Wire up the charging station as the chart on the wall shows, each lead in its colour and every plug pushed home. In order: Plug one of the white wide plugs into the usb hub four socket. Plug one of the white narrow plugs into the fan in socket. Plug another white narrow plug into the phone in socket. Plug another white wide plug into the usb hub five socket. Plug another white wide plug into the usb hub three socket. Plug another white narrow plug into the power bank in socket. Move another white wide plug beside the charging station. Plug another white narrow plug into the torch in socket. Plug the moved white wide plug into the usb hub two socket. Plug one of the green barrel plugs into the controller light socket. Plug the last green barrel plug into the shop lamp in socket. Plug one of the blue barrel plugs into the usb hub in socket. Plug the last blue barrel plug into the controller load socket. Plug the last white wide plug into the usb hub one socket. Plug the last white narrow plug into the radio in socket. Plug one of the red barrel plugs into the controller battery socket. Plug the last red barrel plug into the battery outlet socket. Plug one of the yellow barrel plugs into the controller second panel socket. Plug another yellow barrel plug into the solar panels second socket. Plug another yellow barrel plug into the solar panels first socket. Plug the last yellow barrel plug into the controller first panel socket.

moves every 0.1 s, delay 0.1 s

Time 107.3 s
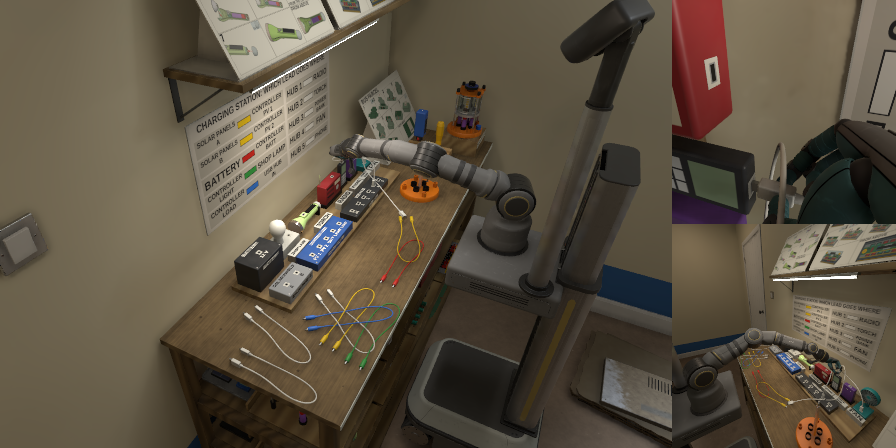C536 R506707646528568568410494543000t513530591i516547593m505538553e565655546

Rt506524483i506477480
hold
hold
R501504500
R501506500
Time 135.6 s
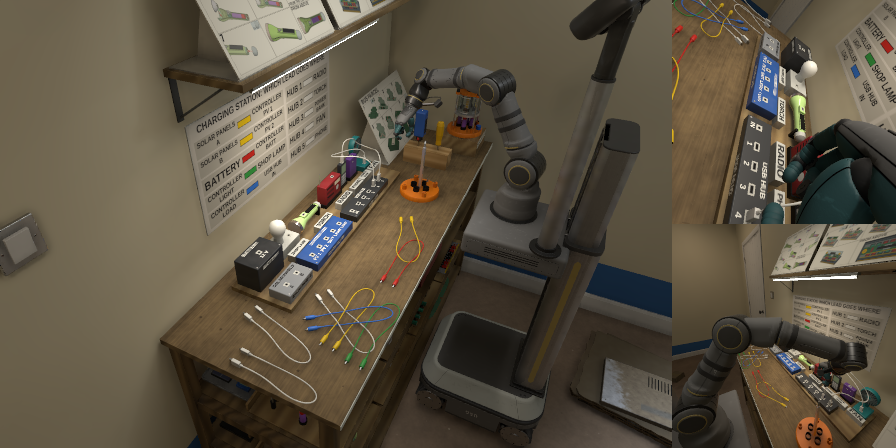C536 R560683635503600496420500440012t514523590i514557591m505537562e618619591

B500522500
B500529500
B500535499
B500542499
B500549500
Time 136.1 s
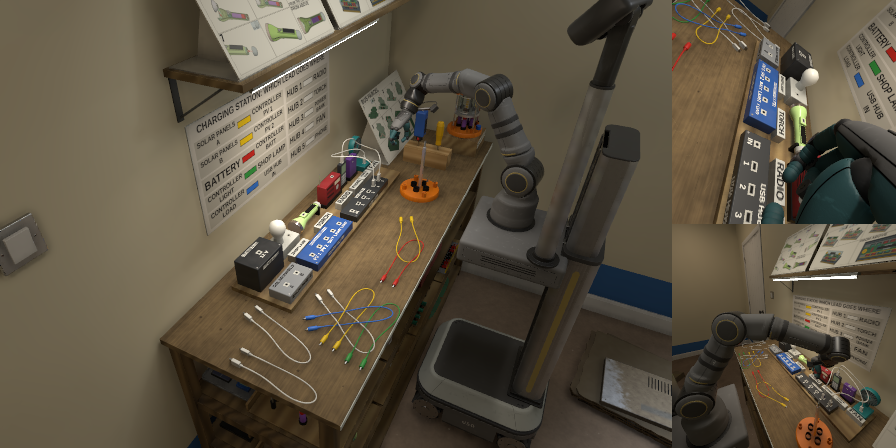C536 R554683623503600496420500440012t514523590i514557591m505537562e613619580

B500555500
B500559499
B500564499
B500568499
B500571500
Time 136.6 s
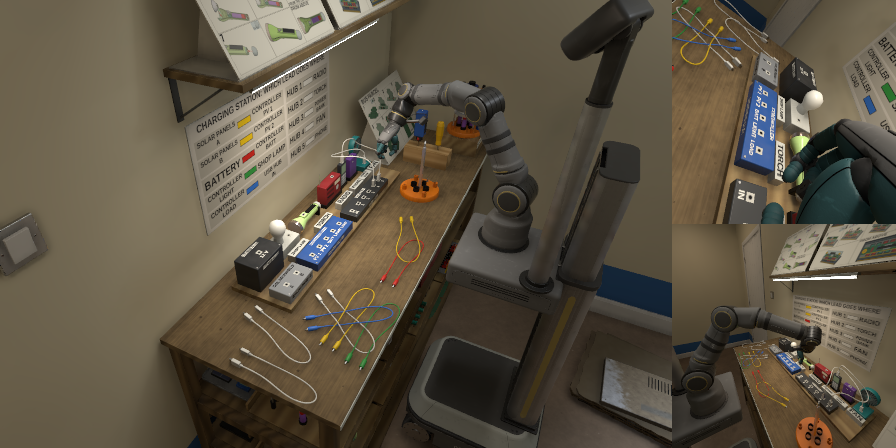C536 R540683597503600496420500440012t514523590i514557591m505537562e600619555

B500574500
B500576499
B500577499
B500577499
B500576499
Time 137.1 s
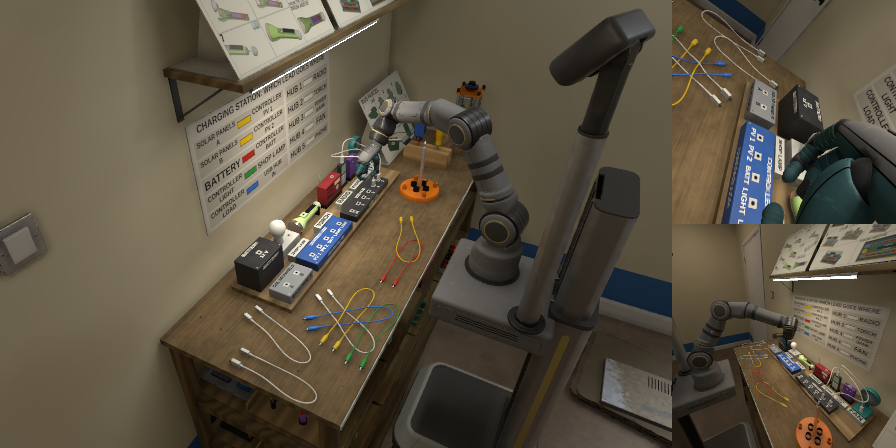C536 R522683563503600496420500440012t514523590i514557591m505537562e582619522

B500575499
B499573499
B499571499
B500567500
B500563500
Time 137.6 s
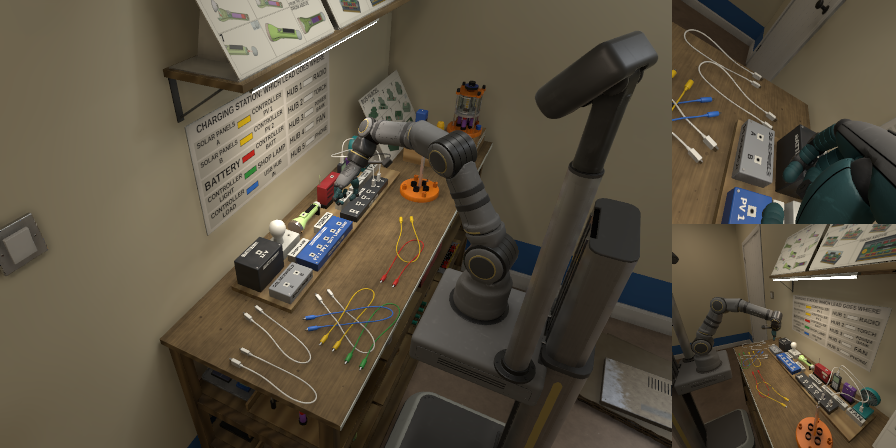C536 R505683530503600496419500441012t514523590i514557591m505537562e565619488

B500558500
B500553499
B500547499
B500541499
B500534500
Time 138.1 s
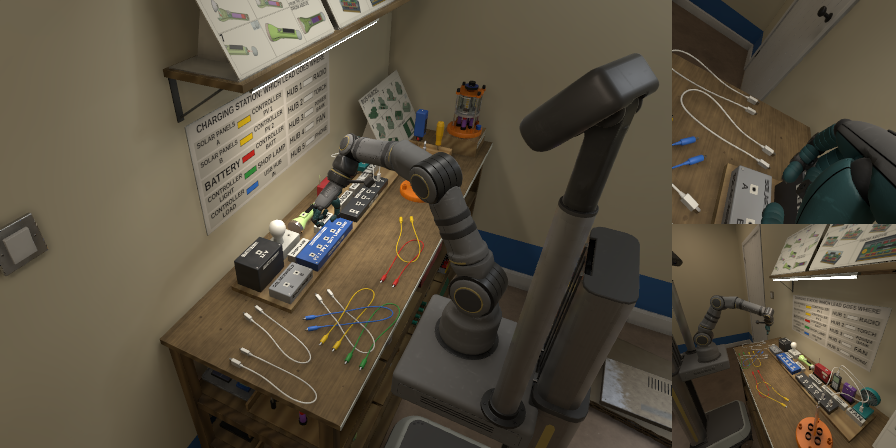C536 R492683505503600496419500441012t514523590i514557591m505537562e551619462

B500527500
B500520500
B500512500
hold
hold
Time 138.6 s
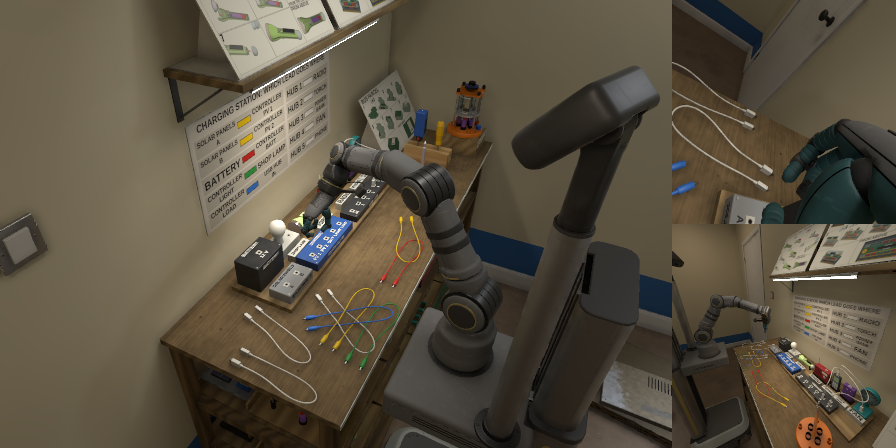C536 R487683495503600496419500441012t514523590i514557591m505537562e545619451

hold
hold
Rt500499500i500501500
R500501501499503499500t500498500
R500502501498507499500
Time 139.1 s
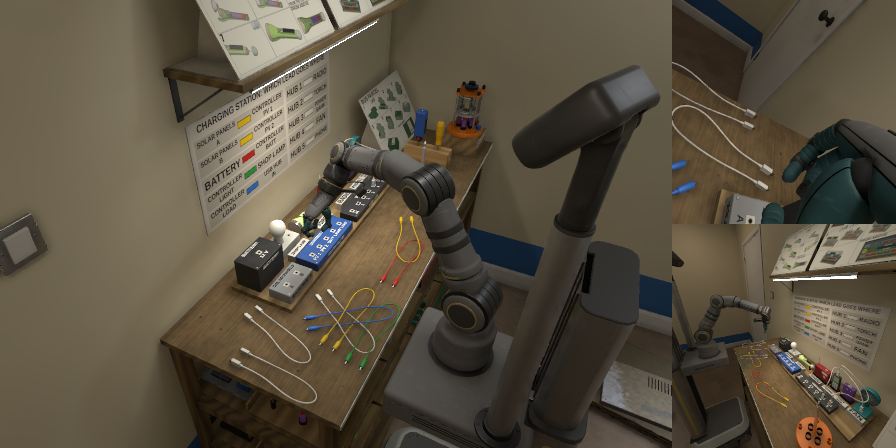C536 R487683496503600496419500441012t514522590i514557591m505537562e545619451

R497503498497513498500
R494504495496517498500
R491504494495520498500
R490505494495522498500
R490505493495522498500
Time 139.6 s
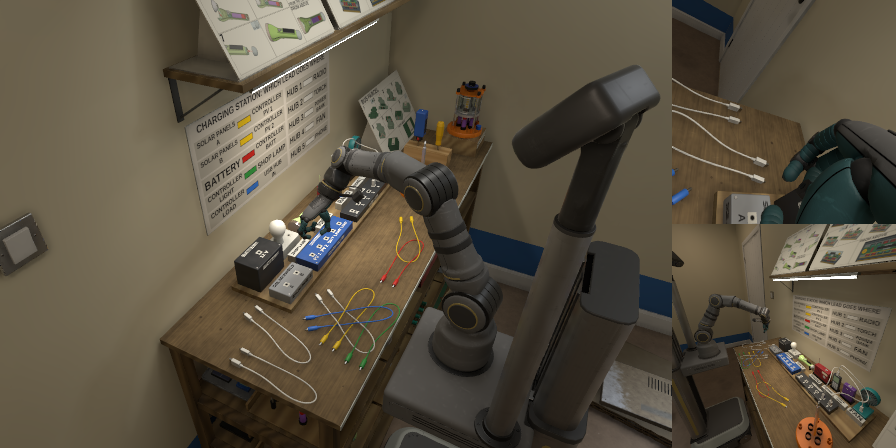C536 R485684494504599490409500459014t514521590i514558592m505537562e546618449

R490504493495522498500
R490505493494522498500
R489504493494522499500
R489505493494522500500
R490505492494522500500
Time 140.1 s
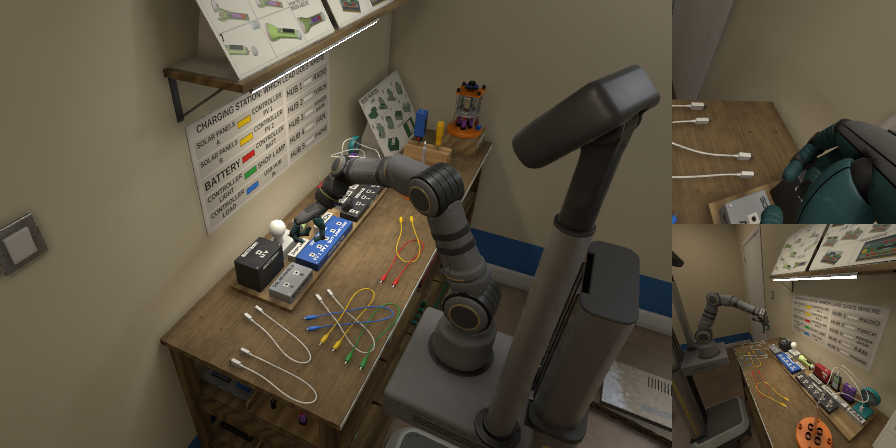C536 R481686491502598480400500490014t514521590i514558592m505537562e547616446

R490505493495522500500
R490505492494522501500
R490505493495522501500
R490505493494522501500
R490505493495522502500
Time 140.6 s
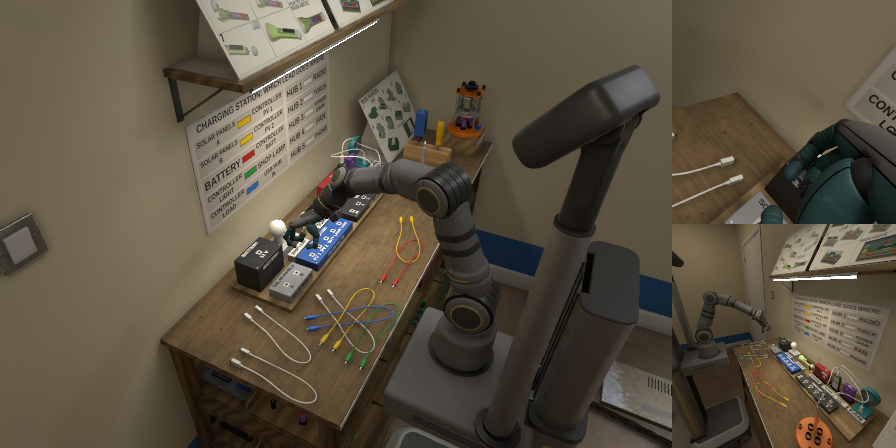C536 R476688488494596473403500522014t514521590i514558592m505537562e550614442

R490505493495522502500
R490505492495522503500
R490505492495522503500
R490505492495522503500
R490505493495522503500
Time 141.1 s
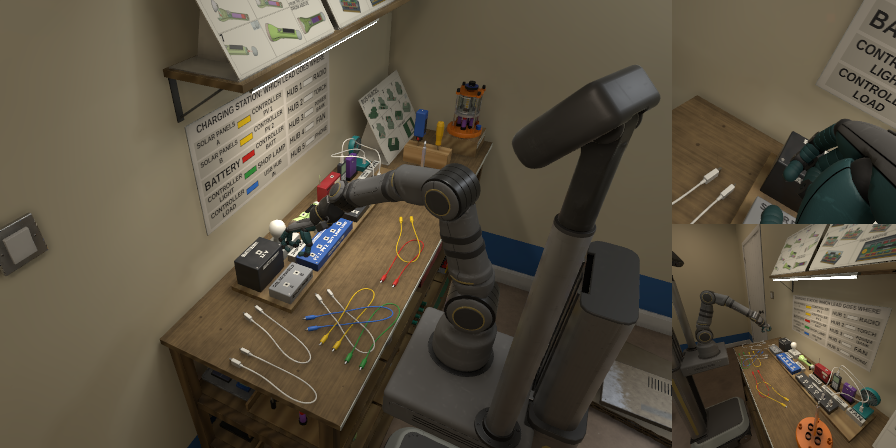C536 R471691484481593470415500552014t514521590i514558592m505537562e553612438

R490505492496523503500
R490505492496522504500
R490506492496522504500
R490508493496522504500
R490508493497522504500
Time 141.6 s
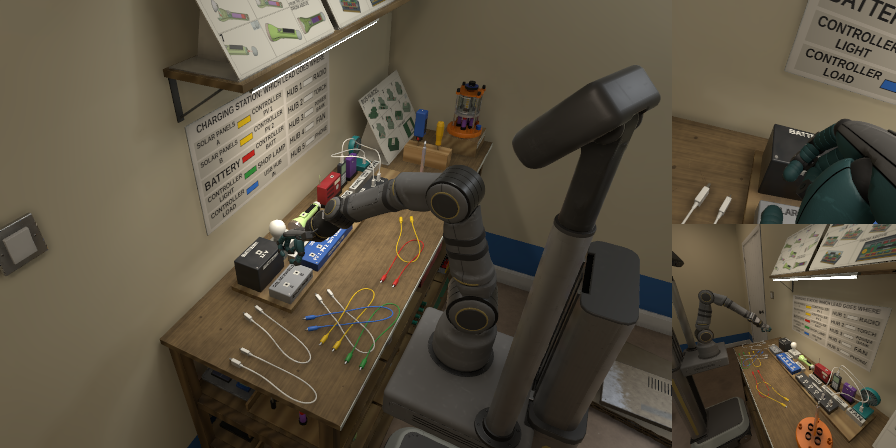C536 R467693481467590472436500577014t514521590i514558592m505537562e554611435

R490509492497523505500
R489509491498522505500
R489510491498522505500
R489509492498522505500
R489508492498523506500
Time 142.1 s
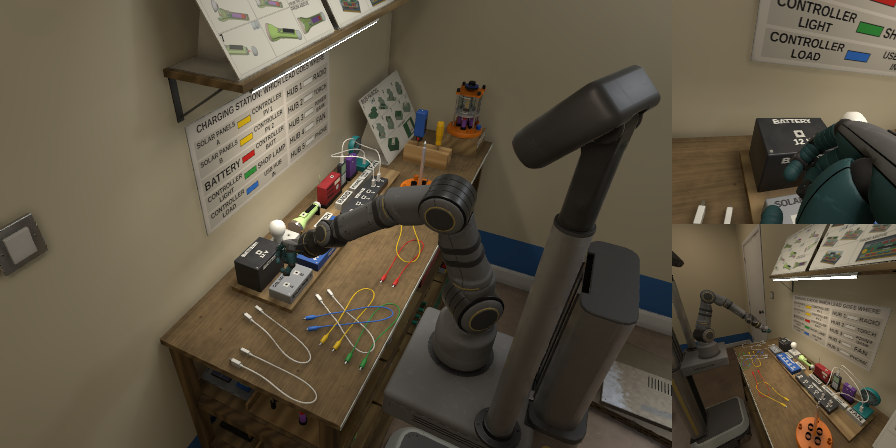C536 R462697478454587481464501593014t514521590i514558592m505537562e549612428

R489508492499523506500
R489507492500522506500
R489507491500522506500
R489507491501522506500e473563427
R488508491501522507500e476575432
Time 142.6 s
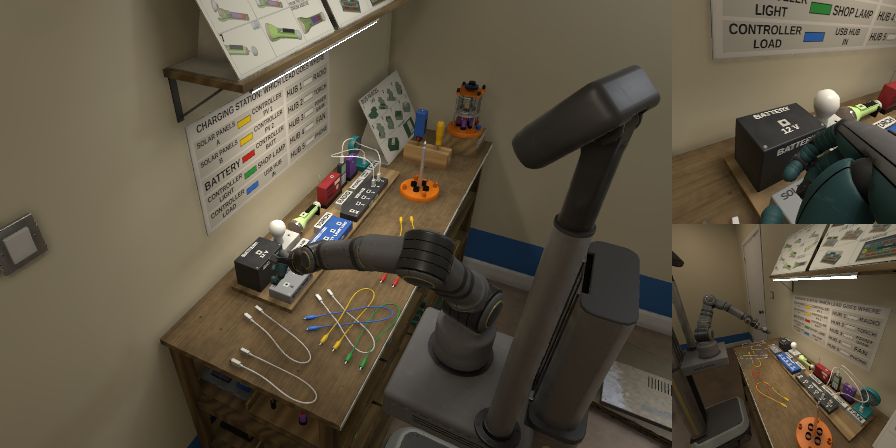C536 R457700475443582497495501600014t514521590i514558592m505537562e537624404

R488508491501522507500
R489509492501522506500
R490510492501522506500
R490510492502523505500
R489510493502523505500
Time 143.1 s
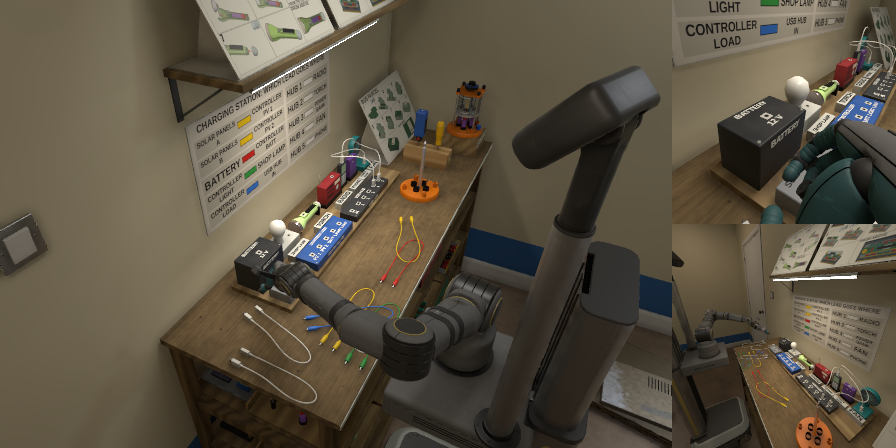C536 R452704471438577517527501596014t514521590i514558592m505537562e529655381

R489509493503523505500
R489510493503522505500
R490511493503522505500
R490513493503522505500
R490523493503521505500
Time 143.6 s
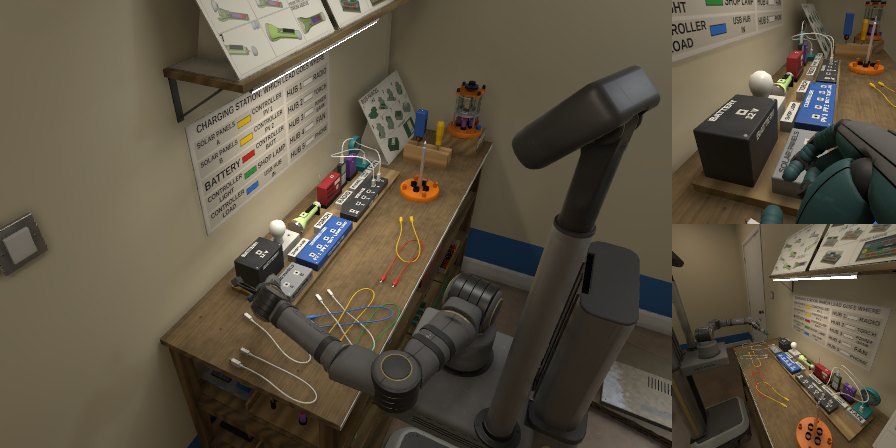C536 R448708468442571540557500583014t514521590i514558592m505537562e525676380

R491534494503519504500
R494543496502513503500
R497545499
R500539500
R500530501500500500500e499509504
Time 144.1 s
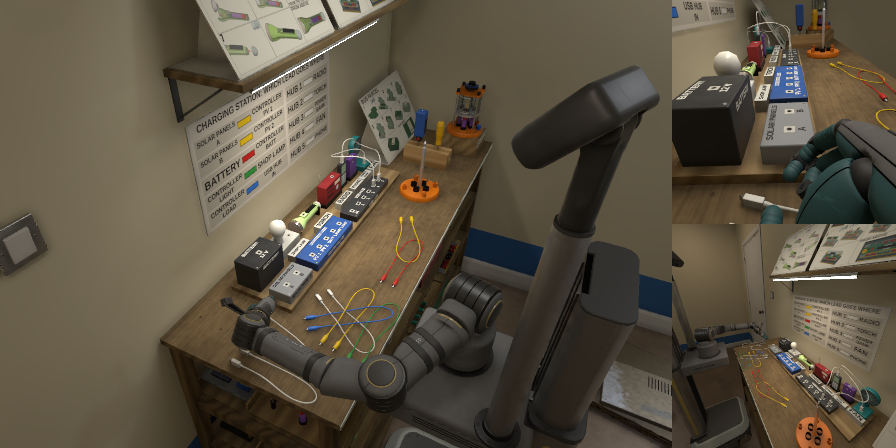C536 R445723467449567554573500569014t514521590i514558592m505537562e521688387

R500518501e499503502
hold
hold
hold
hold
R495505507500499500500
